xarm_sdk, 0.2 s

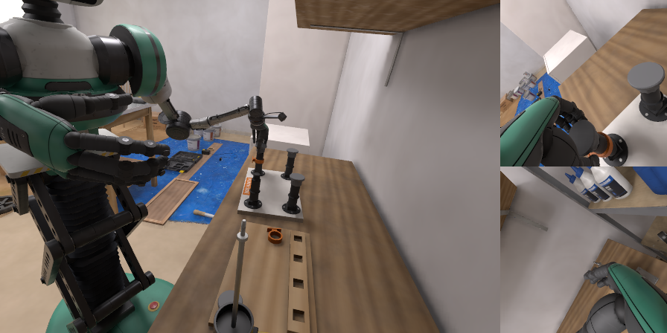R 459 -52 410, 17 99 -3, 91 -17 -39, 96, tips 15 -12 123, 21 106 124, 4 106 125, -13 107 122, -28 104 102. L 228 628 145, 0 0 -100, 33 -94 0, 48, tips 15 -15 124, 21 -78 126, 4 -78 125, -12 -79 122, -28 -81 109. Base. Camera 748 -215 503, -51 75 -42, 80 59 9
right.set_servo_cartesian([458.7, -52.1, 410.0, -93.8, -67.2, -6.3])
right.set_gripper_position(850)
right.move_thumb(15.0, -12.0, 123.1)
right.move_index(21.1, 105.7, 124.2)
right.move_middle(4.0, 106.3, 125.3)
right.move_ring(-12.5, 106.7, 121.6)
right.move_little(-28.1, 104.4, 102.2)
left.set_servo_cartesian([227.7, 627.5, 144.6, 179.8, -0.1, 19.3])
left.set_gripper_position(424)
left.move_thumb(15.1, -15.5, 124.1)
left.move_index(20.7, -78.3, 125.5)
left.move_middle(3.7, -78.5, 125.1)
left.move_ring(-12.5, -78.9, 121.6)
left.move_little(-27.6, -80.5, 109.5)
base.move(0.0, 0.0, 0.0)

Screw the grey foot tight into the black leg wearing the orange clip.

right.set_servo_cartesian([459.0, -52.1, 409.9, -93.8, -67.2, -6.3])
left.set_servo_cartesian([227.8, 627.5, 144.3, 179.7, 0.0, 18.9])
left.set_gripper_position(367)
left.move_thumb(15.1, -19.5, 124.1)
left.move_index(20.7, -74.3, 125.5)
left.move_middle(3.7, -74.5, 125.1)
left.move_ring(-12.5, -74.9, 121.6)
left.move_little(-27.6, -77.5, 109.4)
base.move(0.1, 0.0, 0.0)
